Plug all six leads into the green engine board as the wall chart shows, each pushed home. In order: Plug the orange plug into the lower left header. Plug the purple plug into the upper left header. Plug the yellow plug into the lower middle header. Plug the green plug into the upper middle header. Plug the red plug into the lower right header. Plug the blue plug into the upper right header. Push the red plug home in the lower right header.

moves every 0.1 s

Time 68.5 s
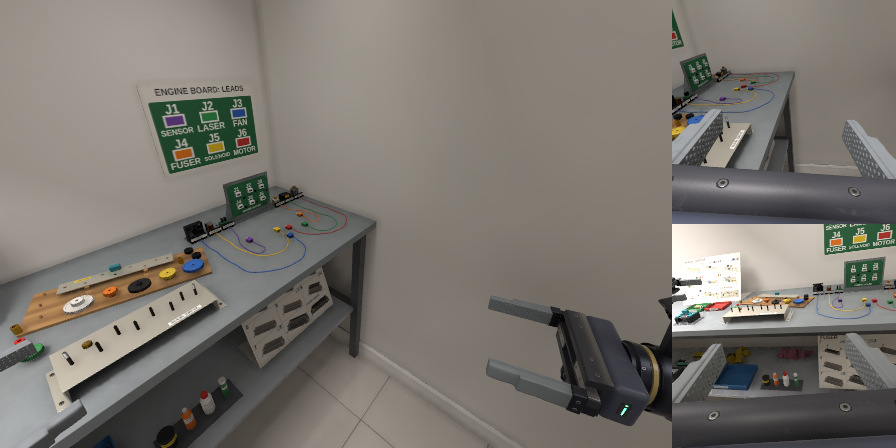C529 R551574310411508545546505589110e573547215 L419576297549507587585517450110e453545209

hold
R500498500 L500498500
R500494500e500494500 L500494500e500494500
R500487500e500487500 L500488500e500487500
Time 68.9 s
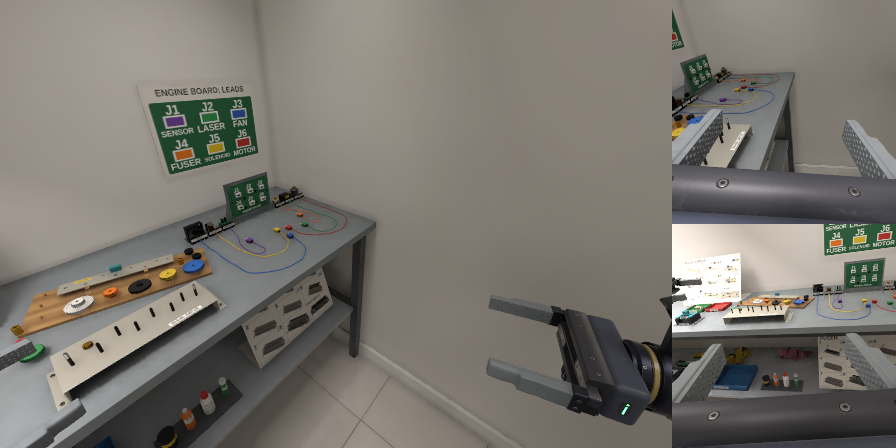C529 R551573310411508545546505589110e573548215 L419576297549507587585517450110e453546209

R500482500e500481501 L500482500e500481500
R500477500e500479500 L500477500e501479500
R500473500e500479498 L500473500e502479499
R500474500e500479499 L500474500e501479499
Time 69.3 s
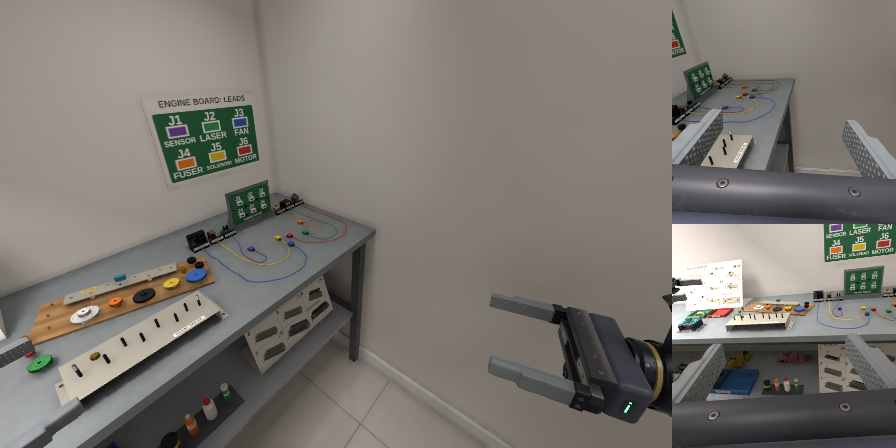C529 R551572310411508545546505589110e573548215 L419575297549508587585516450110e454547208

R499477500e500478500 L500477500e500478499
R499478501e500478500 L500478500e500478500
R500477500e500478500 L500477500e500478500
R500479500e500478500 L500479500e499478500
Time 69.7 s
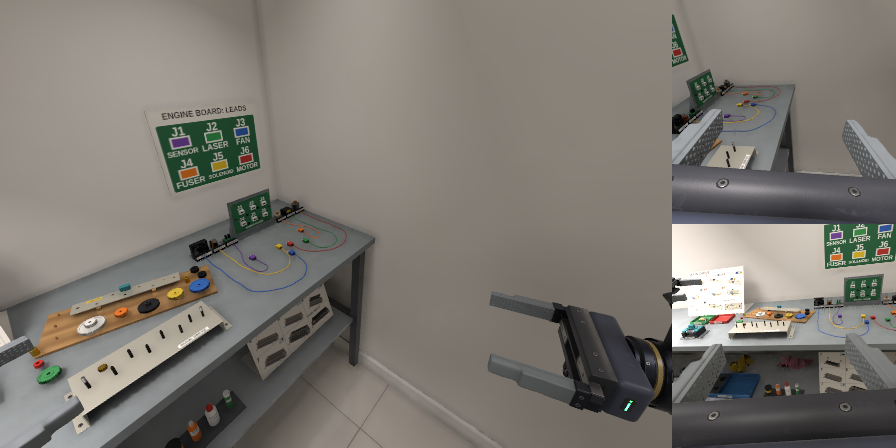C529 R551572310411508545546505589110e573548215 L419574296549507587585517450110e454547208

R500478500e500478500 L499478500e499478500
R500479500e500478501 L499479501e499478501
R500479500e500479500 L500479501e500479501
R500480500e500479500 L500480500e500479500
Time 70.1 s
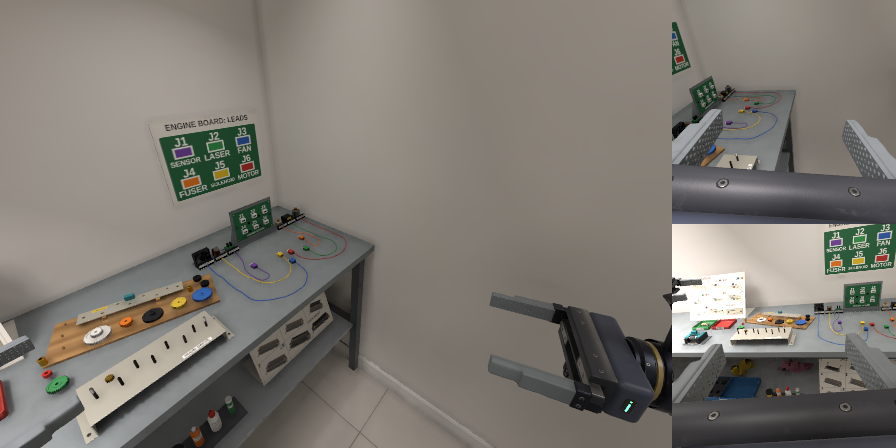C529 R551572310411508545546505589110e573548215 L419575297549508587585516450110e454547208

R500478500e500479500 L500478500e500479500
R500479500e500479500 L500479500e500479500
R499479501e500479500 L500479500e500479500
R499479501e500478500 L500479500e500478500
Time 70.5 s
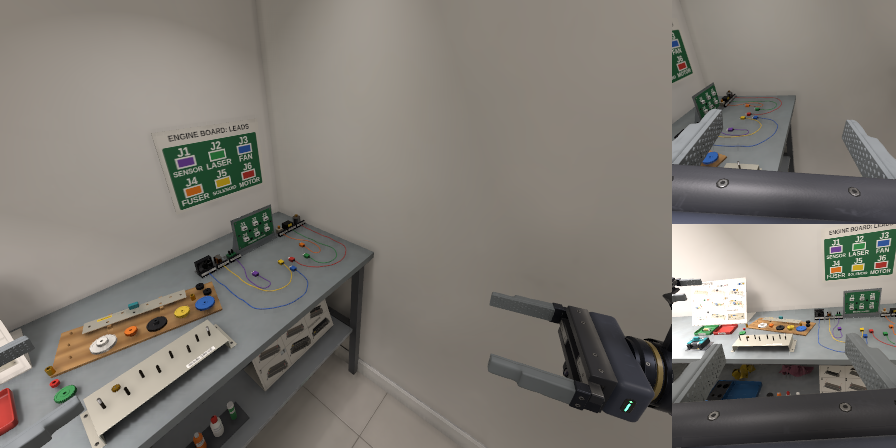C529 R551572310411508545546505589110e573548215 L419575297549507587585517450110e454547208

R500481500e500478501 L500481500e499478500
R500485500e501478502 L500485500e498478501
R500491500e501485502 L500491500e498485501
hold
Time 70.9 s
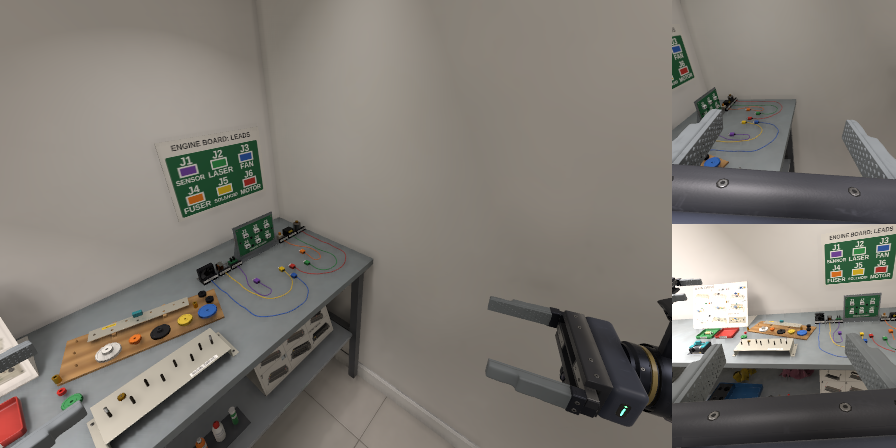C529 R551574310411508545546505589110e573547216 L419577296549507587585517450110e453546209

hold
hold
hold
hold
B501499502
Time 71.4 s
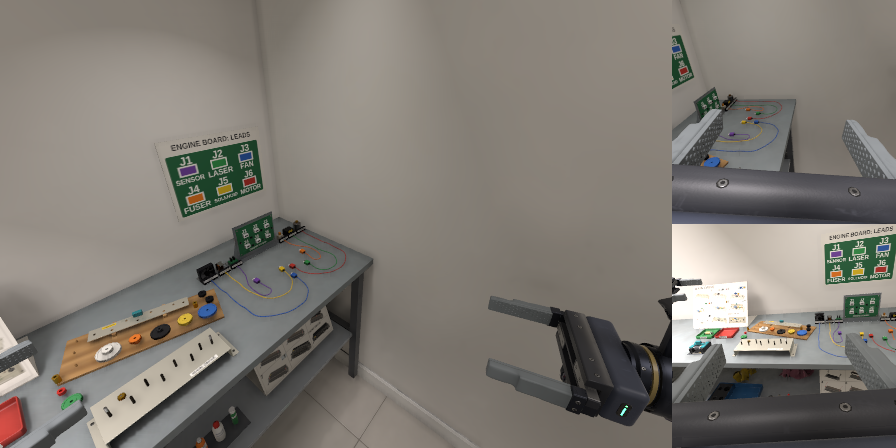C529 R551574310411508545546505589110e573547216 L419576297549507587585517450110e453545209

B504497508
B510493518
B516488529
B522483540
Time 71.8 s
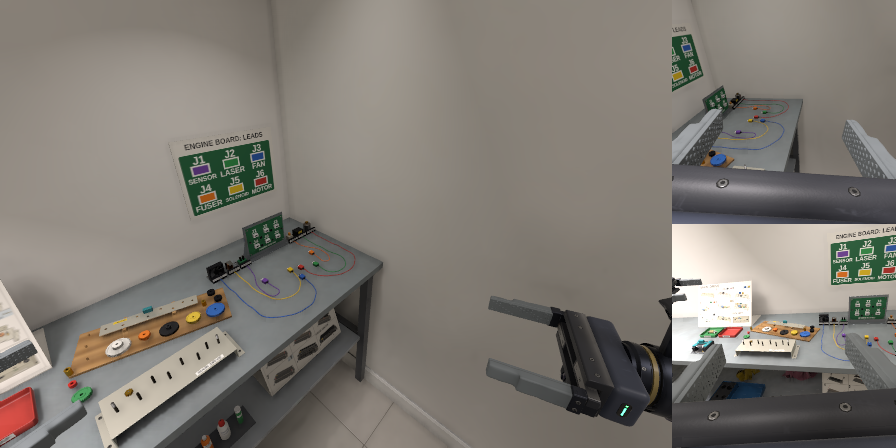C529 R551574310411508545546504589110e572547214 L419576297549507587585516450110e452545209

B527480550
B532477559
L500500502 B536475566
B540472572
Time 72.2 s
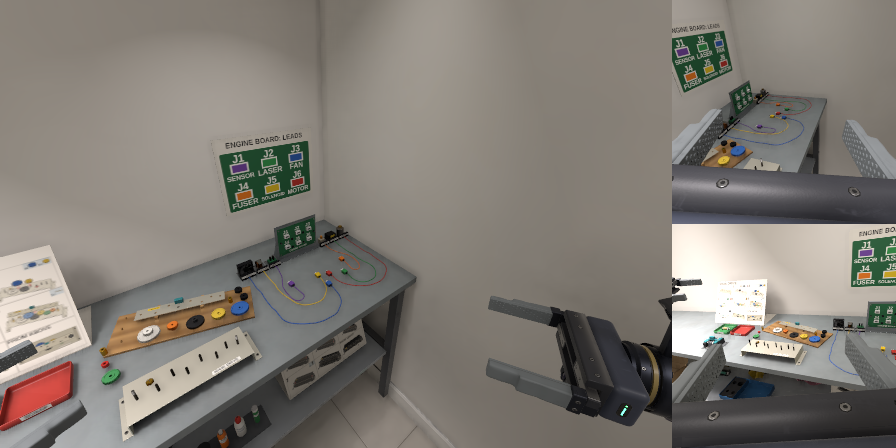C529 R551574310411508545546505589110e571547212 L419576297549507587585517450110e451545208

B543470576
B546468582
B547469584
B547468585
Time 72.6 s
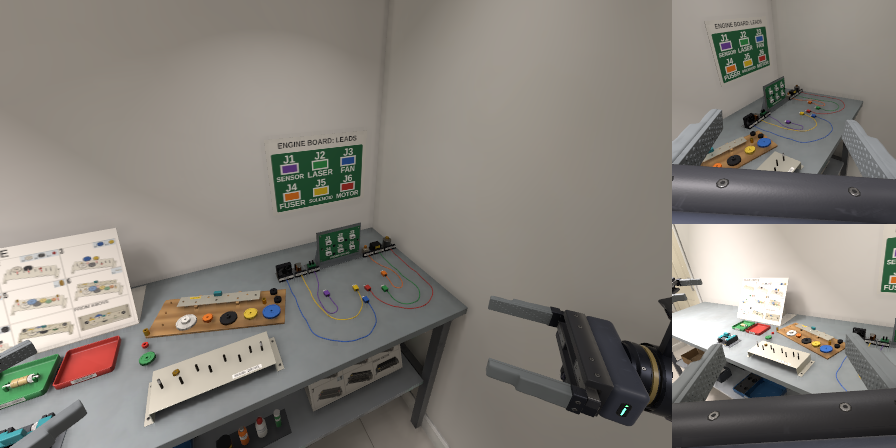C529 R551574310411508545546505589110e570547211 L419576297549507587585517450110e450545208

B546469583
B544470579
B541472574
B539473570
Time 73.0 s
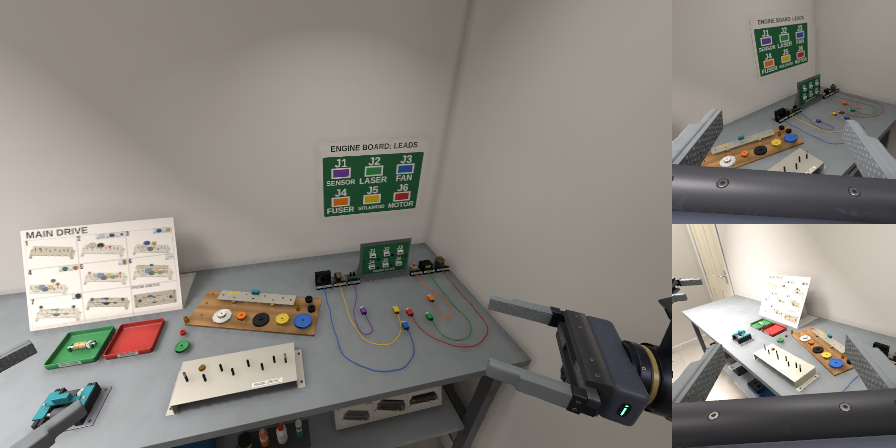C529 R551574310411508545546505589110e571547212 L419576296549508587585517450110e451545208

B533476560
B529479553
B524482544
B518487533
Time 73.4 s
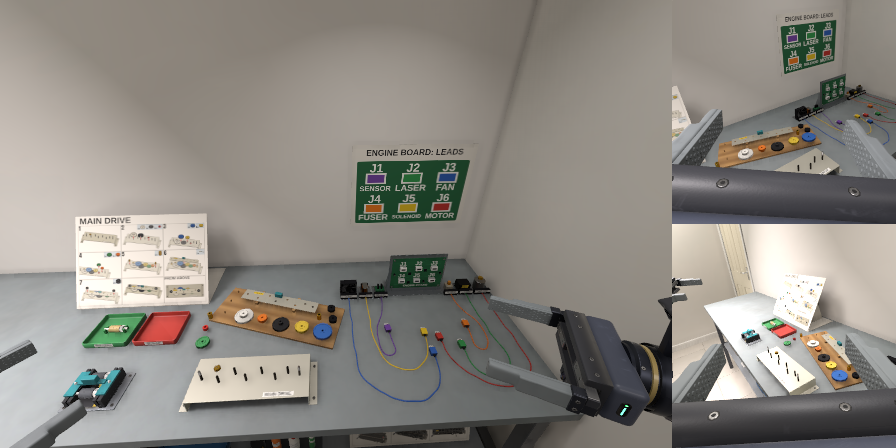C529 R551574310411508545546505589110e573547215 L419576296549508587585517450110e453545208

B512491522
B506496511
hold
hold
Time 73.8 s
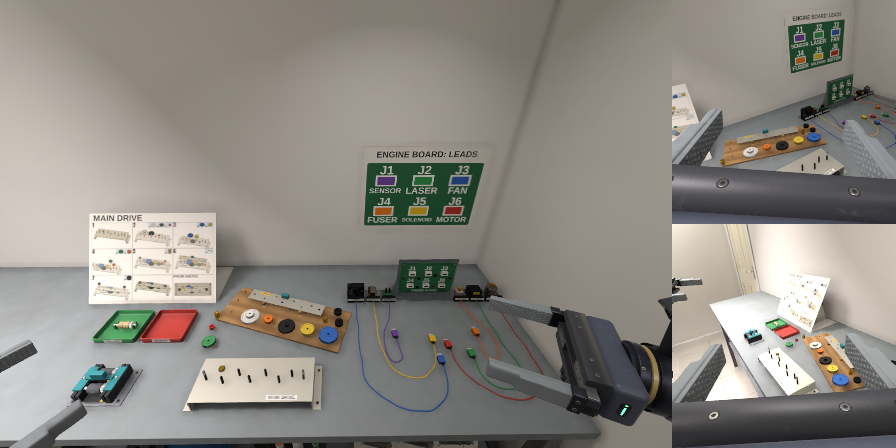C529 R551574310411508545546505589110e573547216 L419576297549507587585517450110e453545209

hold
hold
hold
R500499502
R500498507502502499500
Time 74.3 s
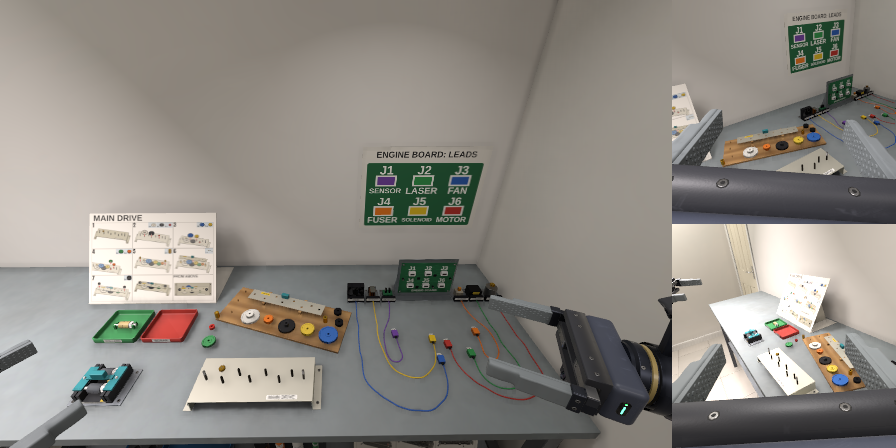C529 R551574311411508546546504589110e573547216 L419576297549507587585517450110e453545209

R501496516504505499500e498497505
R503494526505509498500e496495509
R506492536507512497500e495493513
R508491545508515496500e495492517
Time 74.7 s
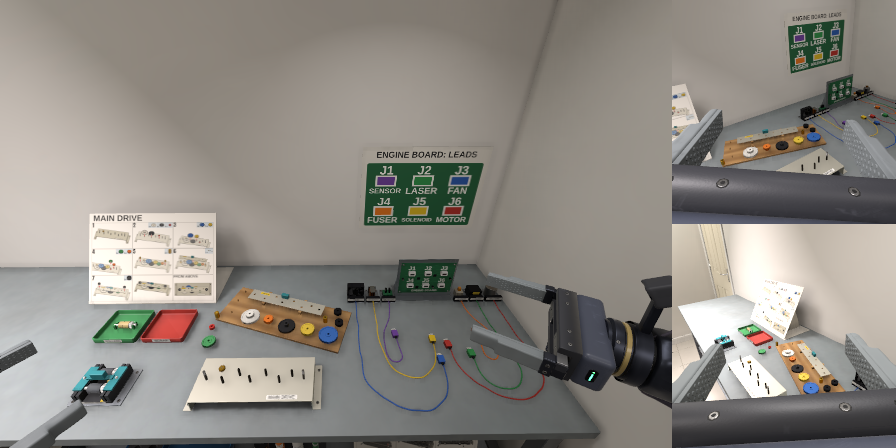C529 R553571323418506558557495582110e572545219 L419576297549507587585517450110e453545209

R511491552509518496500e496492520
R515491558509521496500e497492523
R520494561508523495500e499493526
R525498563506525495500e501494528
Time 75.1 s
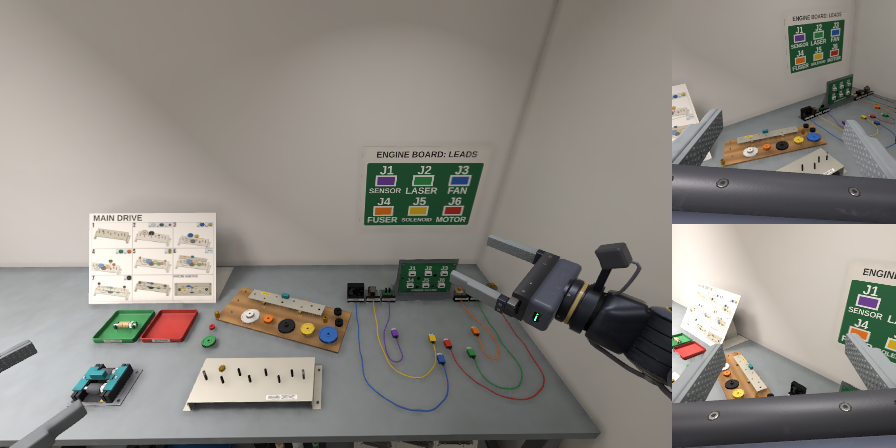C529 R559568347439503579578482560110e571541229 L419576297549507587585516450110e453545209

R530503560503526496500e504495528
R533510556499527497500e507497528
R536518551495527498500e510499528
R537527544492526499500e513501528
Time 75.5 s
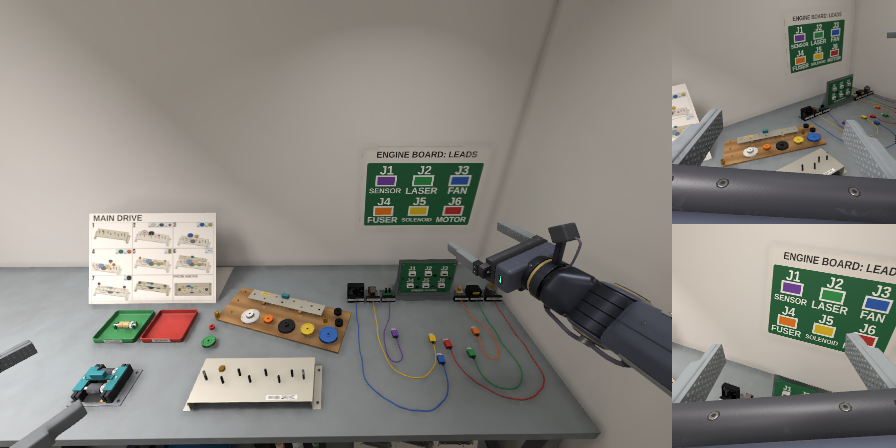C529 R573573370472507596593479529110e574540241 L419576297549507587585516450110e453545208

R536534535488523500500e515503526
R532539526485520502500
R526542517482517503500
R518543508481513505500e518508515
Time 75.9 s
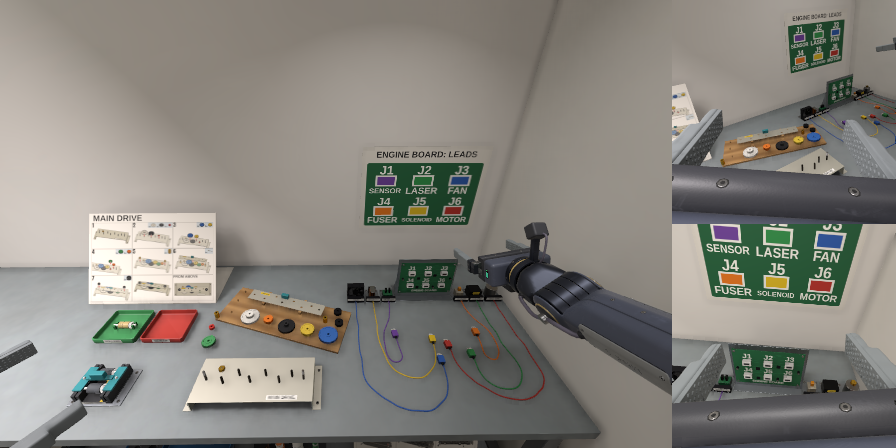C529 R585589380497528596599486507110e581542251 L419577296549508587585516450110e453545208

R511541501481510505500e519509512
R508537496482507506500e519509509
R500529495484503506500e516508507
R496525493486501506500e514507505
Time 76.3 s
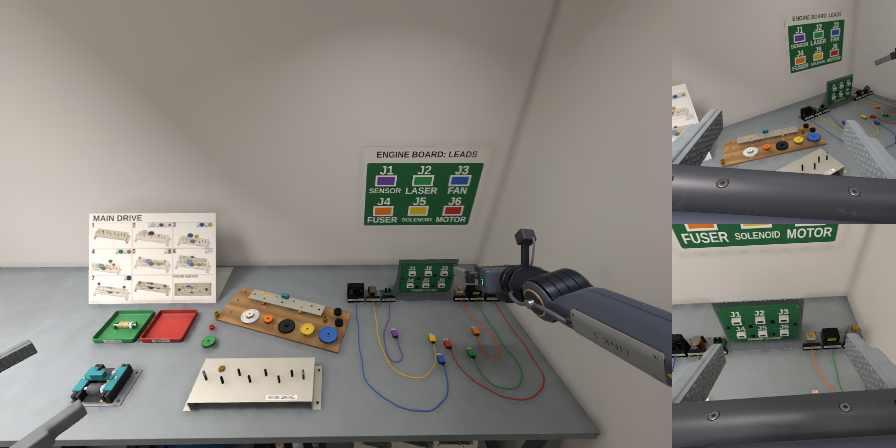C529 R587602379502548588600494501110e588546255 L419576297549507587585517450110e453545208

R495518493489500505500e511506503
R497512494493500504500
R498506496496500502500
hold
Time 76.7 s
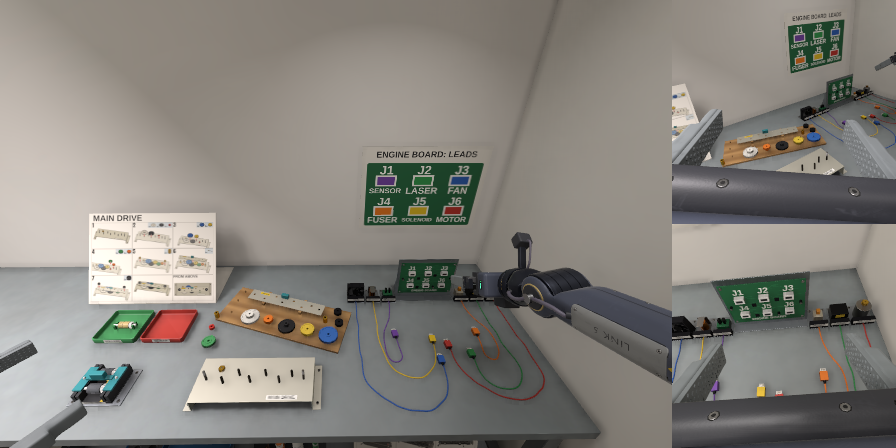C529 R586608377499558581600500501110e591547256 L419576297549508587585516450110e453545208

R499500500
hold
hold
R502507500498500500460
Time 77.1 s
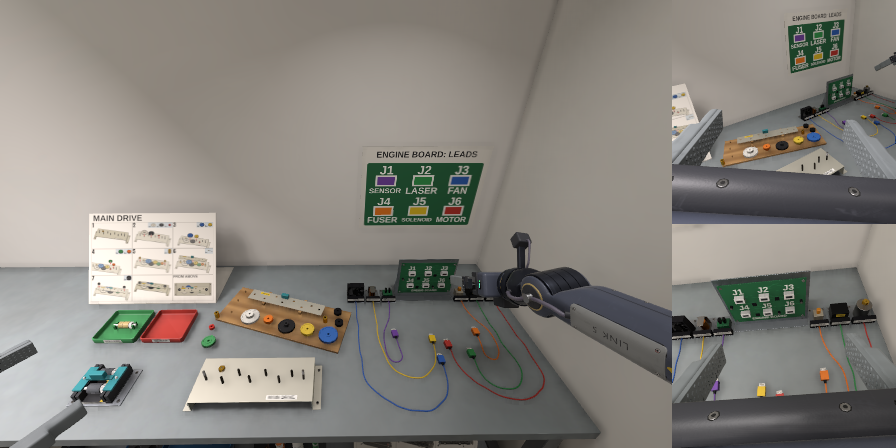C529 R586608377499558581600500501110e592548256 L419576297549507587585516450110e453545208

R506516501496500500460
R511530504493499500460
R515541505491499500460
R518550506489500500460
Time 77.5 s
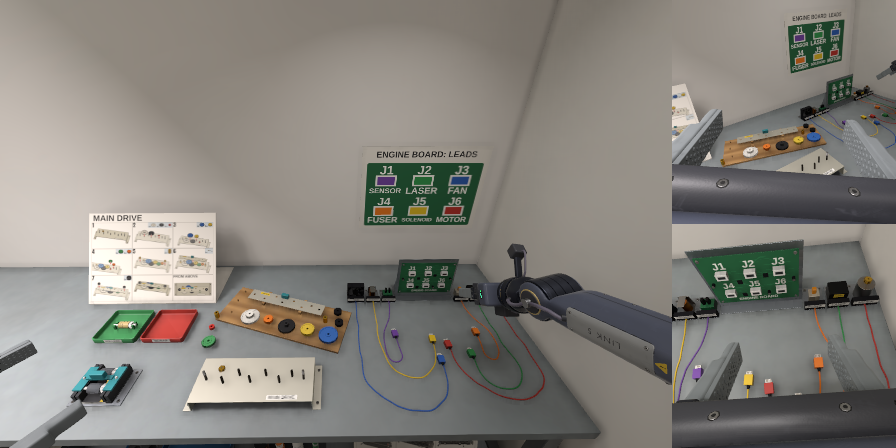C529 R591622379498567574600500502071e598552262 L419576296549508587585517450110e453545208

R519553506488500500460
R519555506488500500461
R519553505488500499500
R517550505489500499500
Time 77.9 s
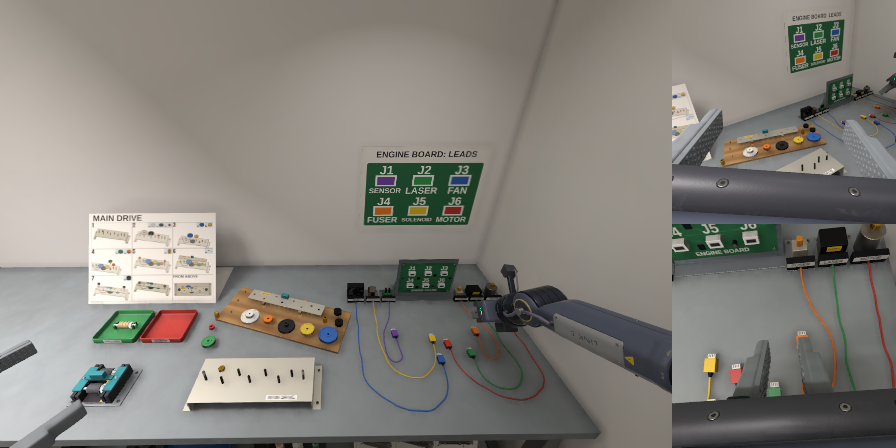C529 R599645382499579561600500502025e607564274 L419576296549508587585517450110e453545208

R516545505490500500500
R512534503492500500500
R508522502495500500500
R503510501
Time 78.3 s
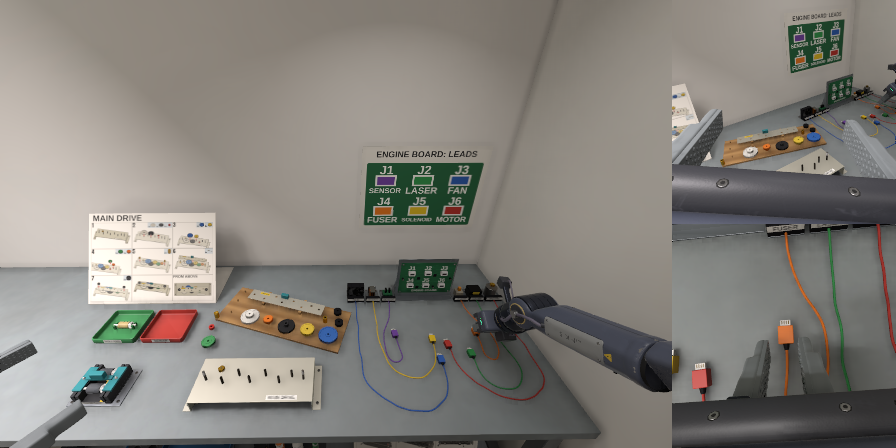C529 R604659383498585553600501502025e612574282 L419576296549508587585517450110e453545208

R501502499499500500500
hold
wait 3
R499498499
hold
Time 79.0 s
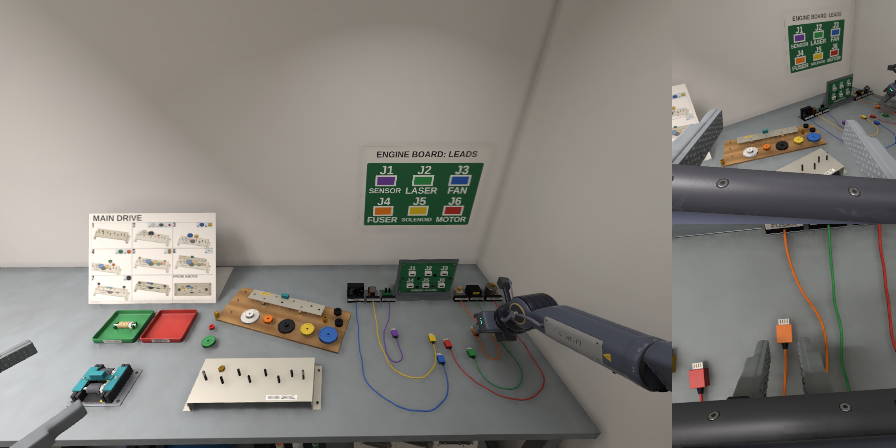C529 R604659383498585552600501502025e612574283 L419576296549508587585516450110e453545208

hold
R499499500
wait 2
R499503502
R499507505500501499500
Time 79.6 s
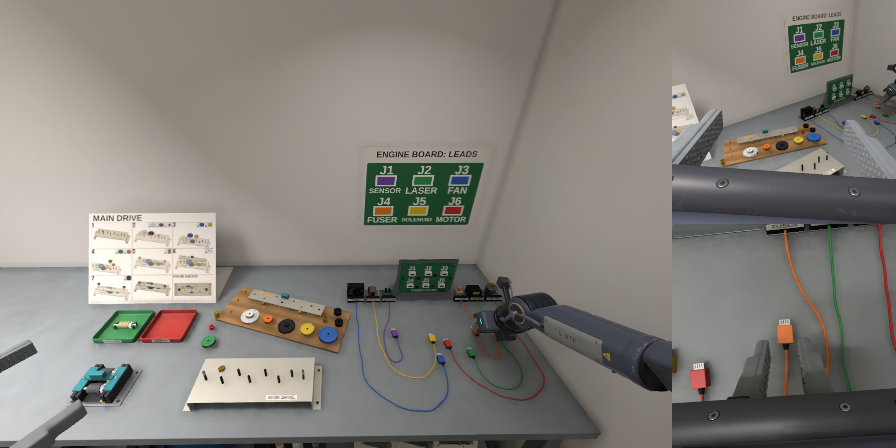C529 R604659384498585553600501502025e612575283 L419576297549508587585517450110e453545208

R499512508
R499514507
R500514505
R500511503
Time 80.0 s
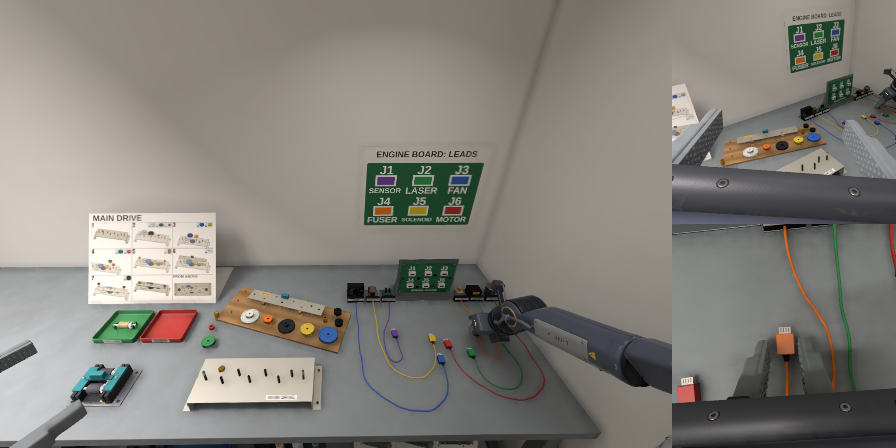C529 R604664387499585552600500501025e612578287 L419576296549508587585516450110e453545208

hold
hold
hold
R500500499500500500475
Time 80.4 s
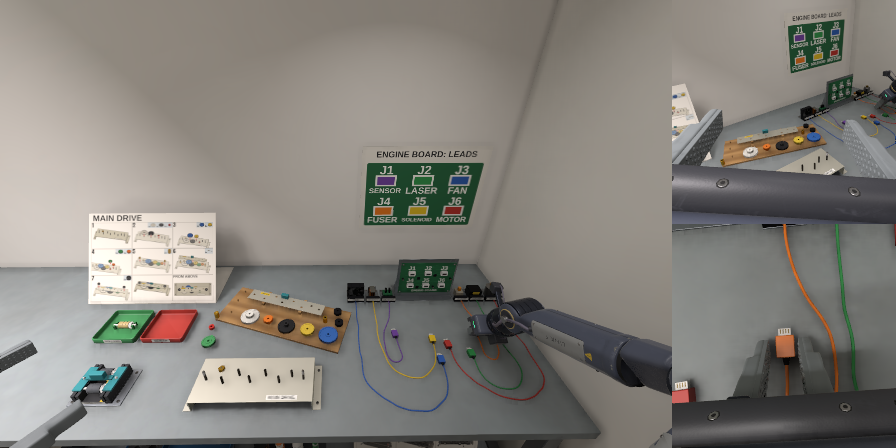C529 R604667387500585552600500501025e612579288 L419576296549508587585517450110e453545208

hold
hold
hold
hold
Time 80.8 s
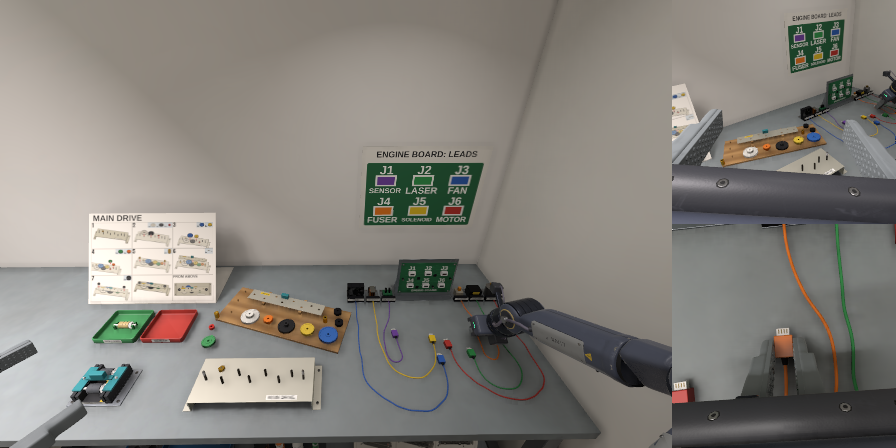C529 R604667387499585552600500501016e612579288 L419576296549508587585516450110e453545208

hold
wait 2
R499492501
R496483503
R487473507
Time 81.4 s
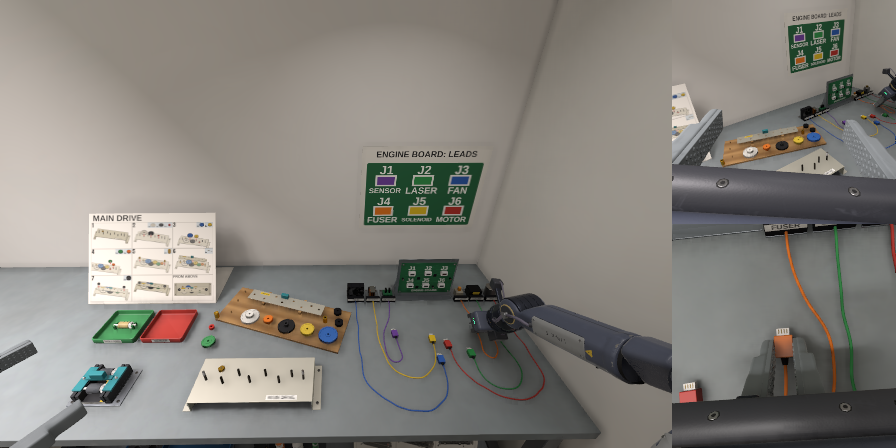C529 R603663388499585552600500501016e612578288 L419576296549508587585517450110e453545208

R476470510
R462475511
R452484511
R447490511
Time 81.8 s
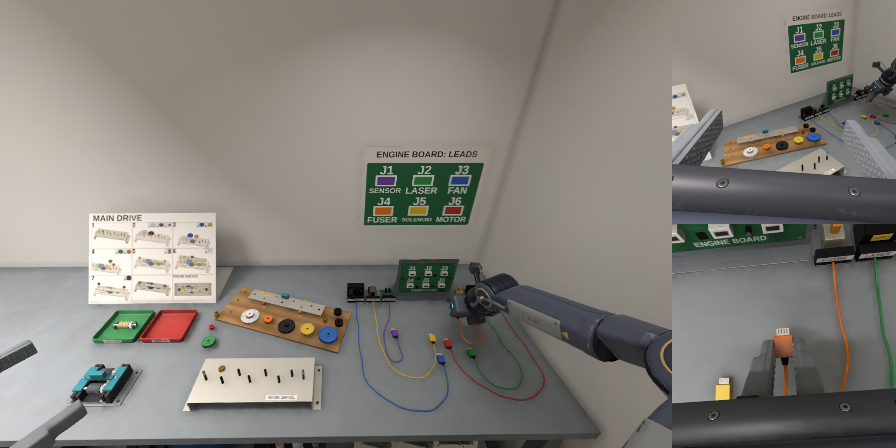C529 R586654393499585552600500501016e605573292 L419576296549508587585516450110e453545208

R446492511
R447493513500499500500
R451494518
R465499529
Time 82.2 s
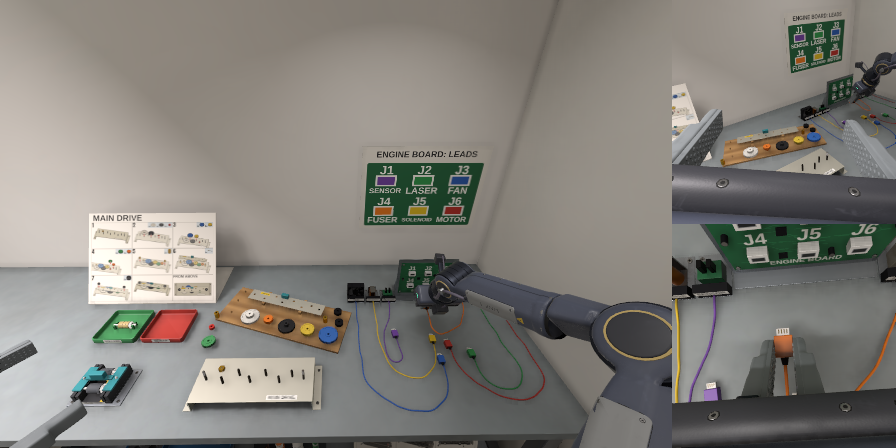C529 R565652400499585552600500502016e595572301 L419576296549508587585516450110e453545208

R479503537
R492505534
R497503526
R499501517
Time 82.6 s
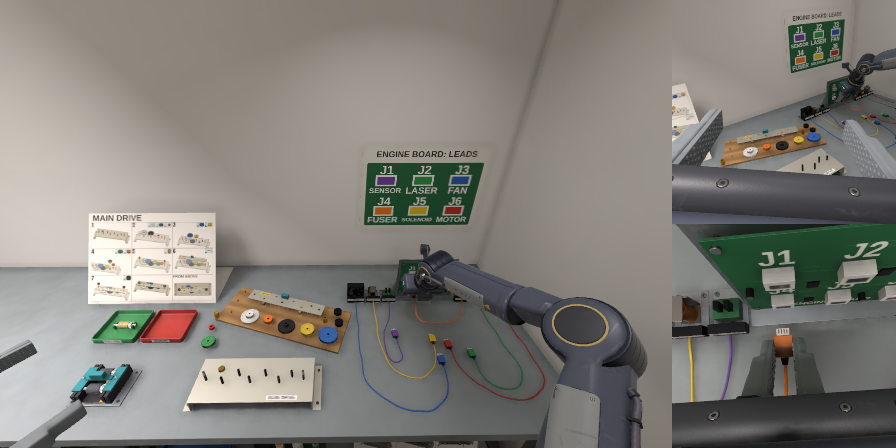C530 R562654413499585552600500502016e589580312 L419576296549508587585516450110e453545208

R500500512
R500499506
hold
hold
hold
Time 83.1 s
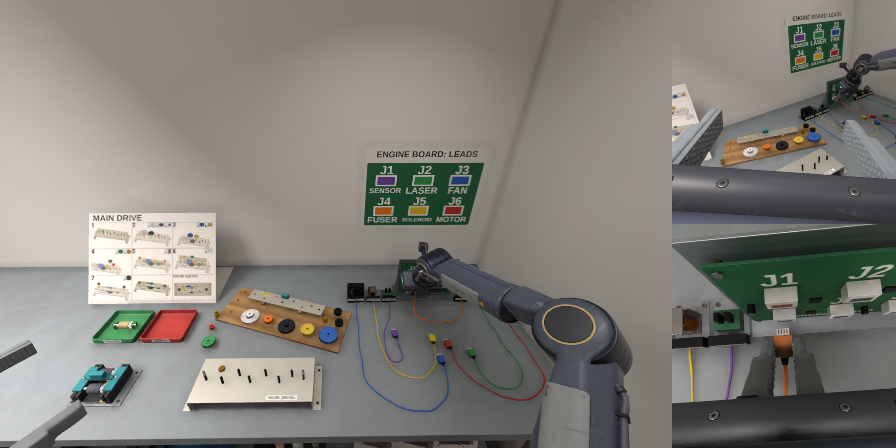C530 R562654416499585552600500502016e588583314 L419576296549508587585516450110e453545208

hold
R502499500
R503499501
R502500503
R500500504
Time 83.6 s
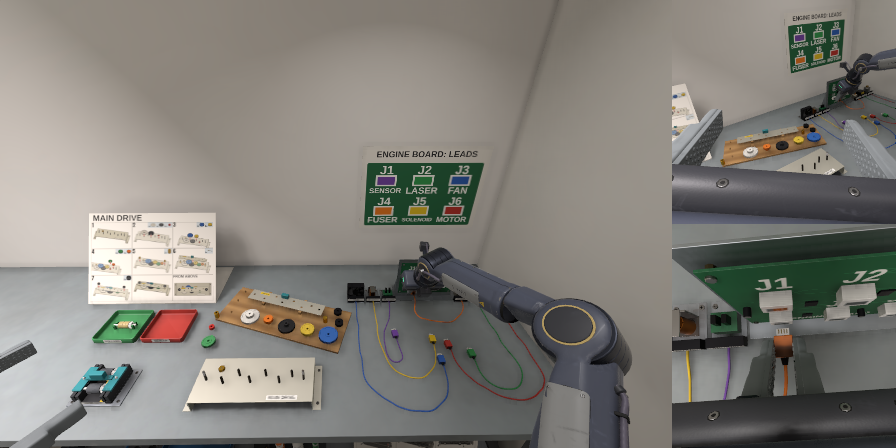C529 R563654416499585552600500502016e588584314 L419576296549508587585516450110e453545208

R499499504
R500498504
R500499506
R500499507
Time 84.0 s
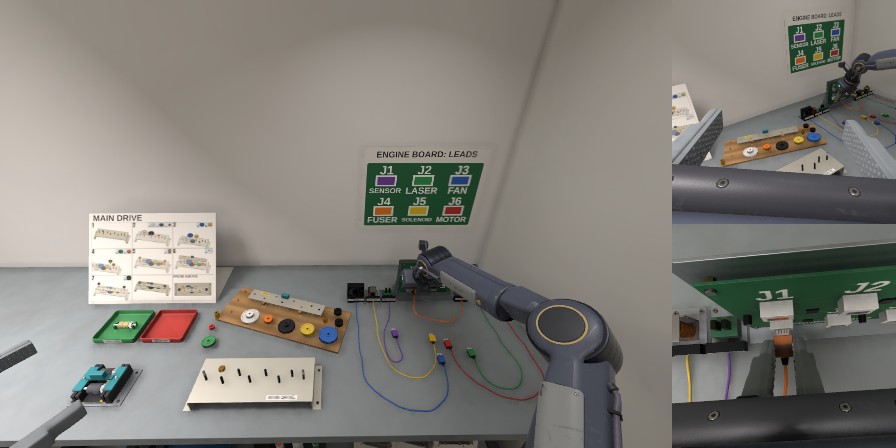C529 R562654418499586552600500502016e587585316 L419576297549507587585516450110e453545208

R500499509
R500499510
R500499509
hold
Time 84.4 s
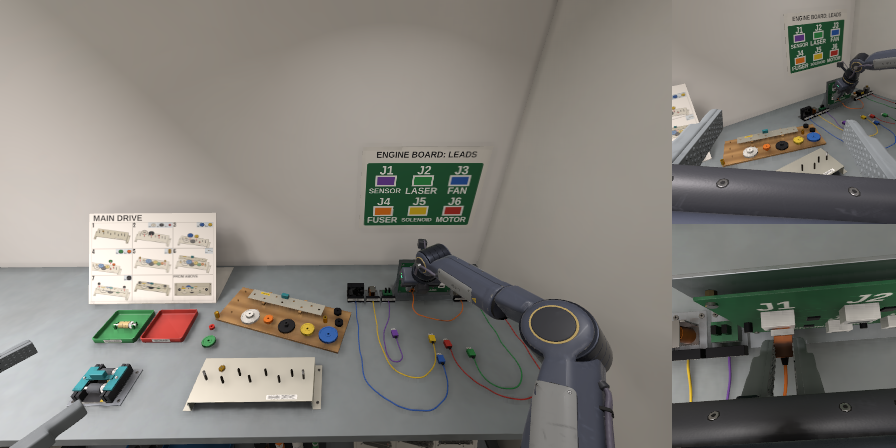C529 R562654420499586551600500502016e586587318 L419576297549507587585517450110e453545209

R500499505
R501499502
R501499500
R500499498
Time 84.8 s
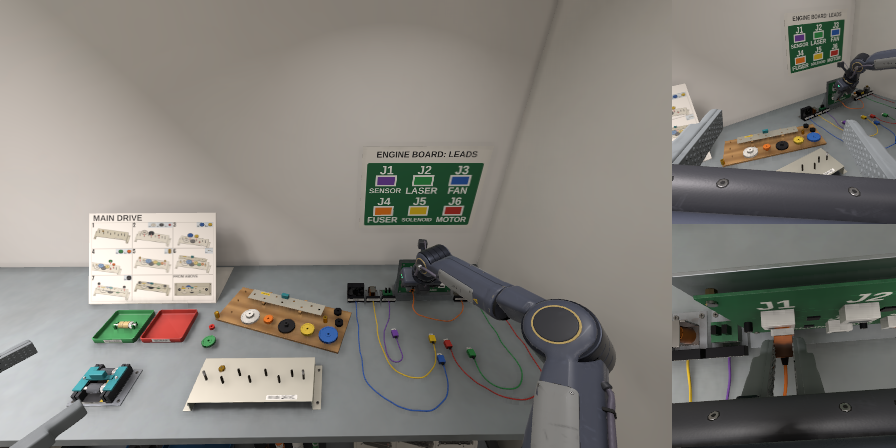C529 R562654419499586552600500502016e587586316 L419576297549508587585516450110e453545208

R500499498
hold
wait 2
R500499498500499500510
hold
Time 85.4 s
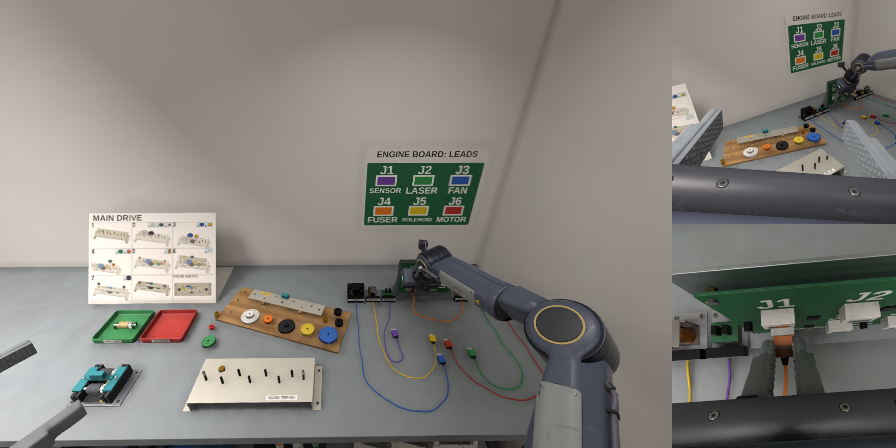C530 R562654419499585553600500502016e587586316 L419576296549508587585516450110e453545208

R500499498500500500500
hold
hold
hold
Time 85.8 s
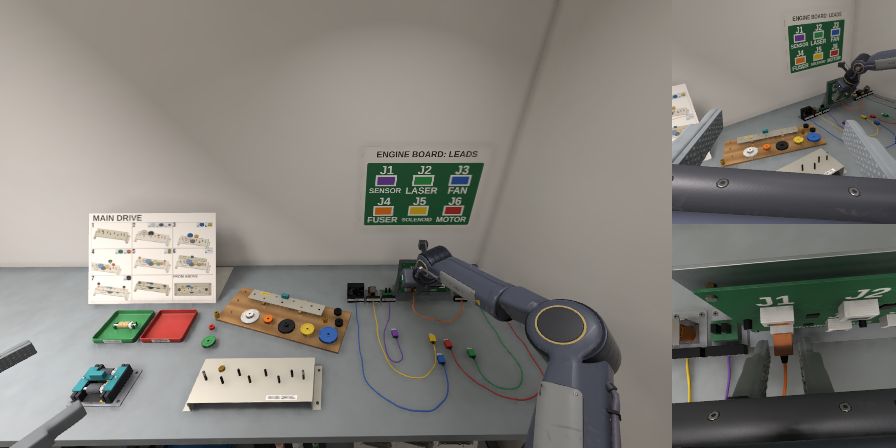C530 R562654419499585552600500502026e587585316 L419576296549508587585516450110e453545208

R500498499
R500493496
R499487490
R495484481
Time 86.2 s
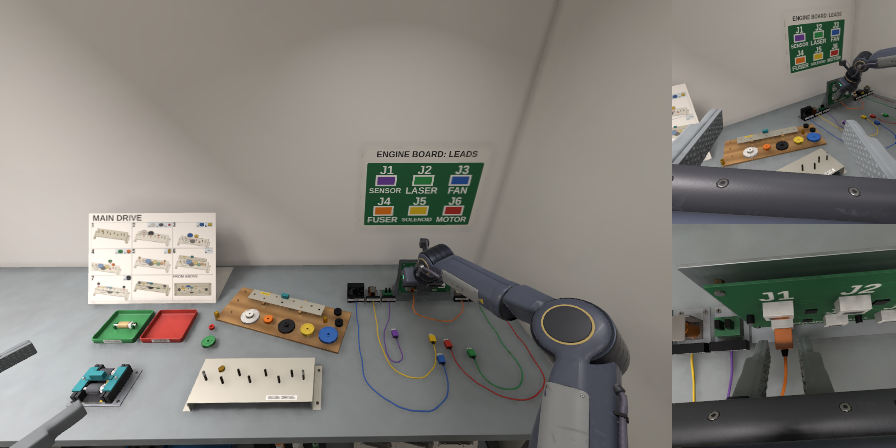C530 R562651416499585553600500502026e588583314 L419576296549508587585516450110e453545208

R488486472499500500500
R480494463
R473502457
R470508453499500500500
